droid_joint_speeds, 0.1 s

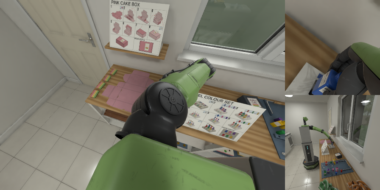R joints -66 60 41 11 139, -95 -749 842, 0 9 -100, 6 -99 -9, 28, tips 15 26 124, 24 70 125, 6 70 125, -10 43 56. Torso joints 798. Base. Head -72 56. Camera 72 -68 1541, 17 -53 -83, -95 -31 0

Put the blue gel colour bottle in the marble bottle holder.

[0.10, -0.04, 0.07, -0.23, -0.12, 0.86, 0.000, 0.000, 0.000, 0.000, 0.000, 0.000, 0.000, 0.000, 0.000, 0.000, 0.000, 0.000, 0.000, 0.000, 0.000, 0.00, 0.00, 0.00]
